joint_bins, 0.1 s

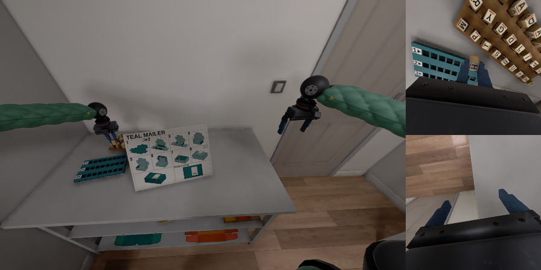R joints 59 82 -52 119 -90 98 -144, 601 -517 1082, 0 0 -100, 0 100 0, 110. L joints 102 51 -123 85 -80 67 42, 861 448 916, 0 1 -100, 22 -97 -1, 19. Torso joints 708. Base. Camera 147 -14 1478, 77 -11 -63, -15 -99 0

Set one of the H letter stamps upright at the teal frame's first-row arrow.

128 128 128 128 128 128 128 255 129 131 127 129 128 128 141 21 128 128 128 128
